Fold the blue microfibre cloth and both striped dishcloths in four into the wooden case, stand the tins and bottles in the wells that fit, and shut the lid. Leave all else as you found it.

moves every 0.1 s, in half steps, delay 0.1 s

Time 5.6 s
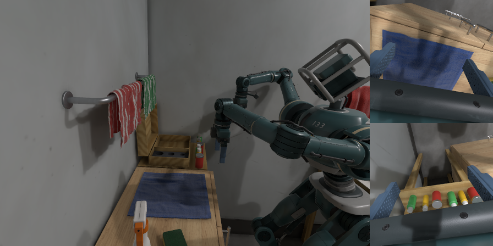C517 R579584557499600501504501400110e648522587 L539598460501600500503500400110e576553395

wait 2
L501500506504498500500
L505502513508494498500
L508502521514488496500e500502496
L510500529519484493500e502500492
L512498537523478491500e502502492
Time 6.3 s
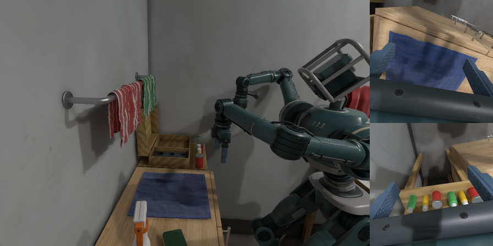C517 R579584557499600501504501400110e648522587 L541598464503599510511510401110e576554394

L517496546528474488500e501504490
L520490555533470485500e503508485
L523482560537464481500e503508485
L523474563541458474500e503506485
L524464565544454468500e504508479
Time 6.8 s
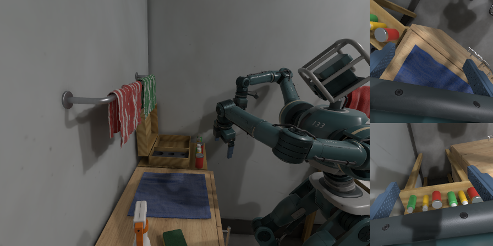C517 R579584557499600500504501400110e648522587 L547594479511590543545534417110e576555390

L522454566546450460500e507508475
L518442563550446450500e507508475
L513430559549444441500e507512475
L505420553550444434500e507516475
L495412542551442424500e507516475
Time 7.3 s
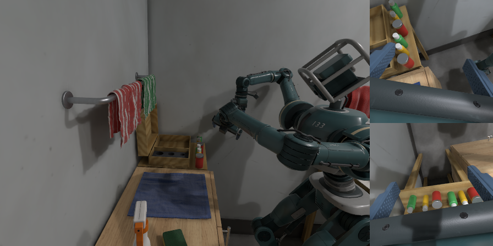C517 R579584557499600500504501400110e648522587 L551577496514554583592524469110e578558384

L482406529552442414500e509514472
L470404515554444406500e508516474
L455408498556446401500e510514473
L442418483556450398500
L433430467557452395500
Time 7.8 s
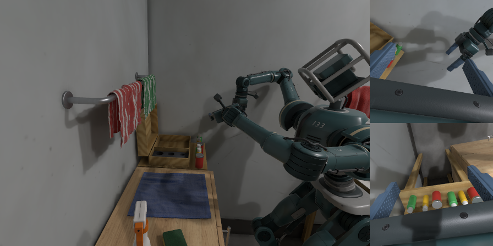C517 R579584557499600500504500400110e648522587 L541553498489503599580442511110e580561377

L426448455560454391500
L424468445560458396500
L425486439560460400500e510514481
L432502435559460406500e509510483
L444516435558460413500e506510490
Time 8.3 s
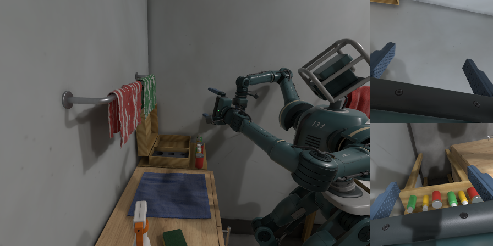C517 R579584557499600501504501400110e648522587 L521545484443485581495402479110e583564371

L454528437556460421500e506508490
L466534441552460430500e503506494
L479538443548460440500e500506500
L490540446543460447500e501504497
L498542448540462454500e500502500
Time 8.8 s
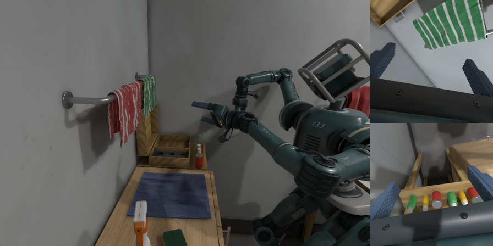C517 R579584557499600501504501400110e648523587 L513555468413501549460441430110e584566370

L504538451537462460500e498502501
L510536453535462464500e496504505
L516536456530464469500e496504505
L520536458527466475500e498502504
L521532460523468480500e498502504
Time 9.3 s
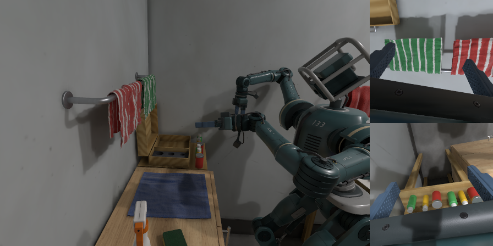C517 R579584557500600501504501400110e648522587 L517566455404520521475479406110e583567371

L520526463519472482500e499498503
L520520467519474485500e498500504
L520520470515476487500e498502504
L518516476513480490500e498500504
L516516479509484492500e499500503
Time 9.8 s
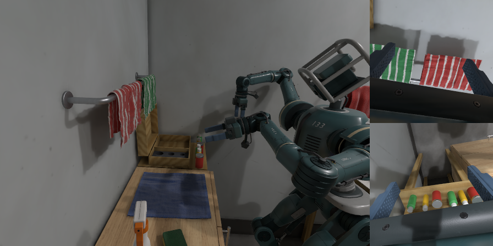C517 R579584557499600501504501400110e648522587 L522572446405532503496496400110e583567371

L512508484507486496500
L507506489503490498500
L504502495502496499500
hold
hold
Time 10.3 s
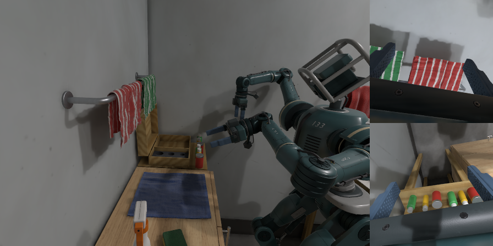C517 R579584557499600501504501400110e648522587 L524573444406534497503500400110e583568372

hold
B504502500
B515506500
B529512500
L494504497501500497500 B541518499
L496504498 B549522499
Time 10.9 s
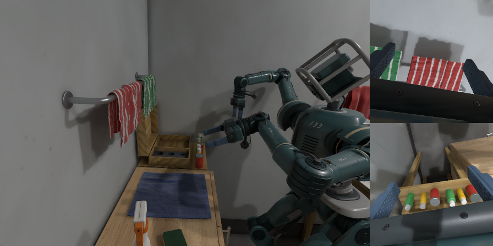C517 R571584554499600500504500400110e637522582 L516573440406534497503500400110e572567367

B552523499
B551522499
B544518499
B533514500
B518508500
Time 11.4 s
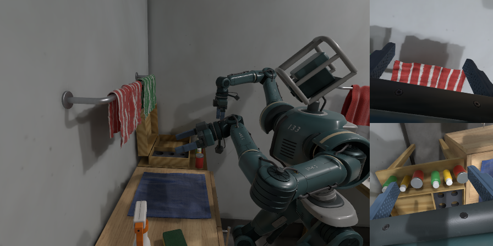C517 R545584541500600501503501400110e613522570 L489573428406535497503500400110e547568355

hold
hold
hold
hold
hold
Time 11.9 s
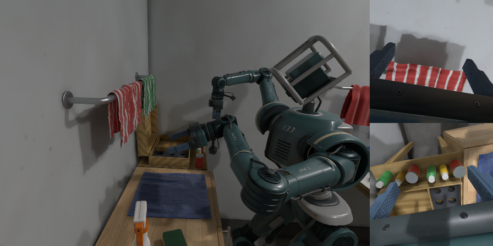C517 R543584540499600501503501400110e612522570 L488573427406534497503500400110e546568355

hold
hold
R500492500e500492500 L500492500e500492500
R500478500e500478500 L500478500e500478500
R500462500e500464500 L500462500e500464500
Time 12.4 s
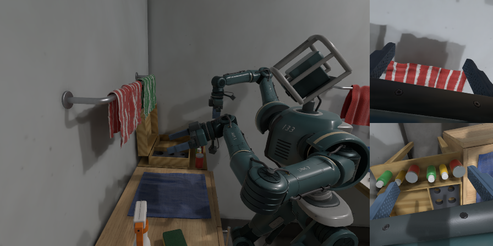C517 R543582540499600500503501400110e612520570 L487571427406535497503500400110e546565355

R500452500e502456499 L500452500e500456500
R500450500e502456499 L500450500e500454500
R500454500e500458500 L500454500e500456500
R500466500e498460501 L500466500e500462500
R500484500e498472501 L500484500e502476499
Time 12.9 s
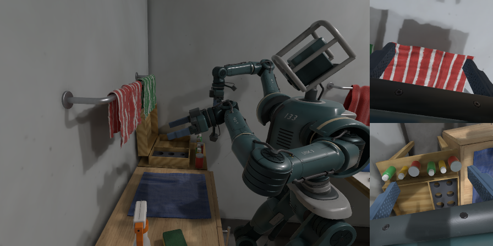C517 R543569540499600501503501400110e612508569 L487558427406534497503500400110e546553355

hold
hold
hold
hold
hold
R498500501
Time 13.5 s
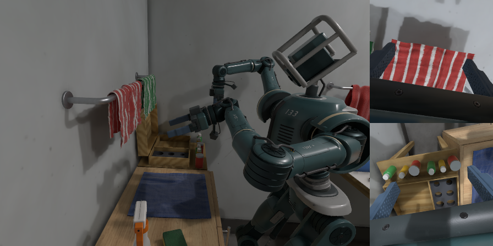C517 R543569540499600501503501400110e612507570 L487558427406535497503500400110e546552354

R496502505498502501500
R494504510498502504500e503516512
R491506517499504505500e504526519
R487508521497506506500e503534521
R485512525495506507500e503542526
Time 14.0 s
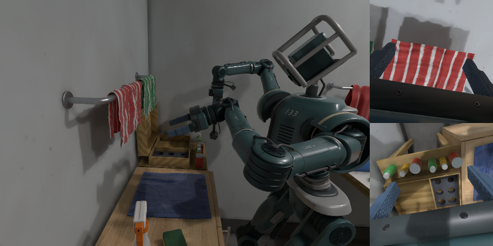C517 R540570544496600499500499400110e612512573 L487558427406535497503500400110e546553354

R482518529495508507500e501550530
R477524532493508508500e497560532
R472530532493508508500e495568531
R469536530493510508500e489576529
R466542525493510508500e483582526
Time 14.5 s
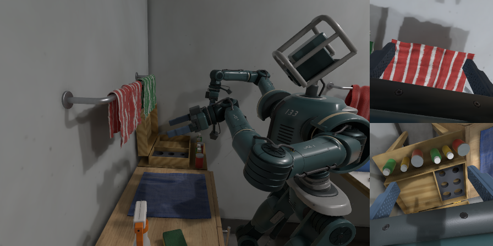C517 R534578552488599493493492401110e611530581 L487558427406535497503500400110e546553354

R460546519493510508500e475586521
R455552510492508507500e465590516
R449558500494506506500e457596509
R445560488495504507500e450596501
R442558476497504506500e444594491
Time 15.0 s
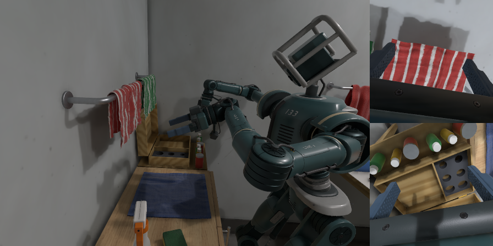C517 R521593554481597487487485402110e601555585 L487558427406535497503500400110e546552354

R437556463499502505500e433588481
R431552450499500505500e426578471
R432546438500498504500e423570463
R432538426503496505500
R432528419505494509500
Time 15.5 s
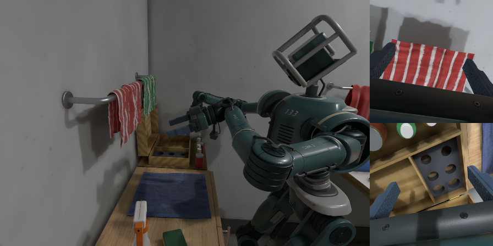C517 R503606539477596487488484402110e581576576 L487558427406535497503500400110e546552355

R435518413505494509500
R440510408506494510500
R445502405509492511500
R451496408509492511500
R457488414509492511500
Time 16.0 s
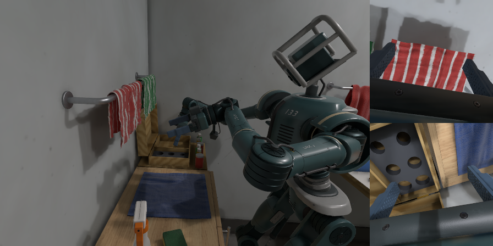C517 R487609514469595492496490401110e560584559 L487558427406535497503500400110e546552355

R464484417509494511500
R470482425509494511500
R475482433507494512500
R480482442506494510500
R486484452505496509500
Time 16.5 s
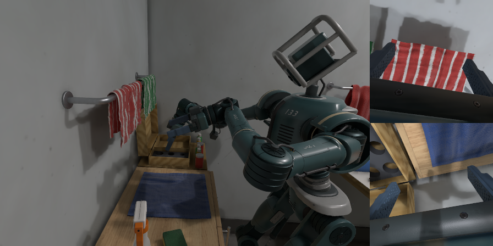C517 R479604495461592497502498400110e548584545 L487558427406534497503500400110e546552355

R492488466503498505500
R495494480502498503500e491504480
R498498492
hold
hold
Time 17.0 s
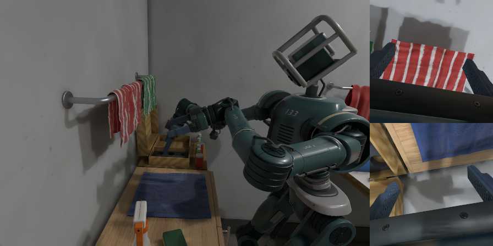C517 R477602490458591498503500400110e546584541 L487558427406534497503500400110e546552355

R500500500
hold
R497502499500500500496 L500508500501500497496
R493508500 L497524499500500493500
R488514500500500500495 L493538500500500488494
R487518501 L490546499499500487500
R484520500500502500493 L490552499501500486494
R484522500 L488556500500500484500
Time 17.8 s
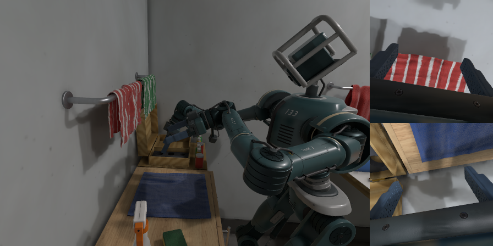C517 R475605490458591499503500400097e546585540 L486567426410543497503500400097e546557355

R483524498500500500493 L487562501501500481493e500518500
R479526500 L484566500500502479500e499514503
R478526499500502500492 L483570498501502478492
R477528500 L480572498500500477500
R477528500501502502491 L478574499500500477491
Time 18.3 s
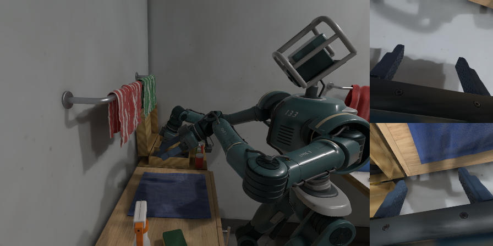C517 R469613489458591499502500400079e545587537 L482585426419559498502500400080e545562356

R477532500 L475578501500502477500
R477532500500500500490 L474576499502500476491e496518514
R477534500 L473576497501500474500
R478534499498502501493 L472574500500502477493
R478534499 L469572499500502479500
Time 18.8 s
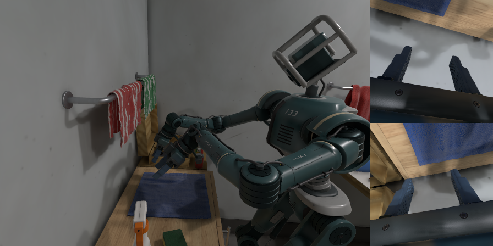C517 R463621489458591500501500400056e545588533 L474605426435576499502500400059e544568361

R478532499500500500494 L468566497500500484494
R478532499 L466564497501500486500
R479530500500500500495 L464562498502500487494
R481528499 L462556499500500488500
R481526499501500502495 L464552498500500488496e489508541
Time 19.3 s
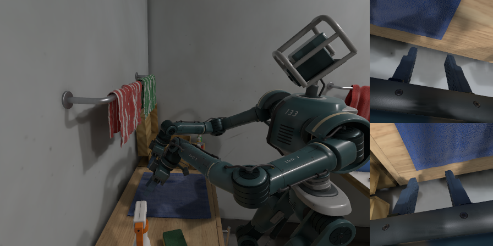C517 R457630489458591500501500400043e543589528 L465623426447585499502500400043e542574370

R483526498 L465548499501502490500
R486524499500500500496 L467542498499502491496
R487522501 L469538499499500491500
R488518500 L471534498500500493497
R490516499 L476530498499500494500
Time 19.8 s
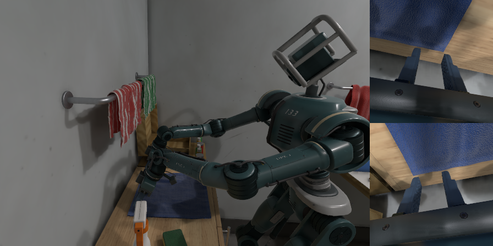C517 R453637489458591500501500400034e542589524 L455635426455590500501500400032e539577383

R493512500 L483520498500500496500
hold
R500500500500500500497
hold
hold
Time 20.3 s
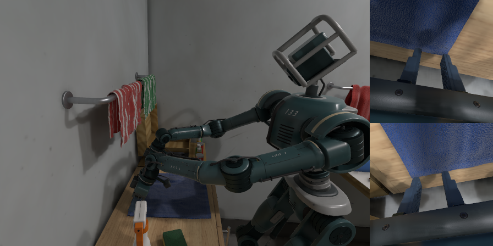C517 R452639489458591500501500400031e542589522 L452639426458591500501500400032e539577387

hold
hold
R499504503 L500506500
R498510504 L500512500
R498514504 L500514500
R499512503 L498512501
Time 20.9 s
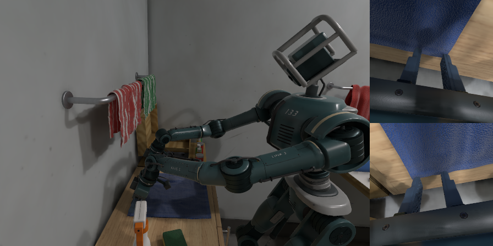C517 R451641490458591500501500400031e542590522 L452641425458591500501500400032e539578388

R499506503
R498502501499500503500
R500500500
hold
hold
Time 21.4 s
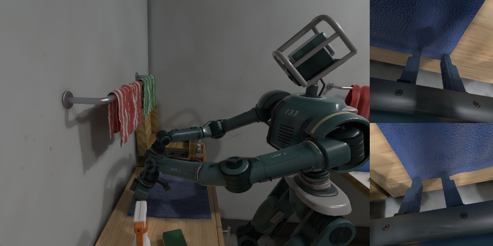C517 R451642490457590499501500400031e543590523 L452642426458591500501500400032e539578389

hold
R500502500 L500504500
R500504500 L500506500
R500508500 L500508500
R500508500 L500506500
R500506500 L502506499
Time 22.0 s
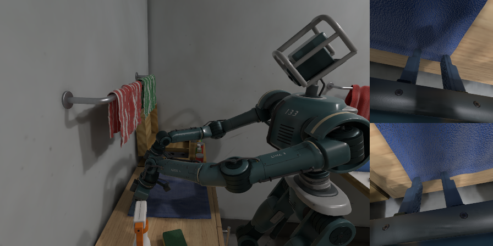C517 R451643490457590499501500400031e543591522 L452643426458591500501500400032e540579389

R499506498 L502508499
R499508498 L500508500
R500508500 L500508500
R500510500 L502510499499500498500
R500510500
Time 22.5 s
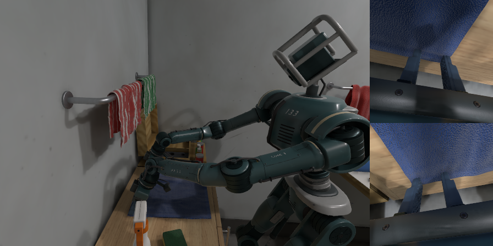C517 R451644490457590500501500400031e543591522 L452643426457590500501500400032e540579390

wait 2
R500510500501500497497 L500508500499500498496
R501510497 L501510502
R501510497499500498493 L501510502499500498495
R500510496 L502508503
R501510497499502498496 L499510503499500498495
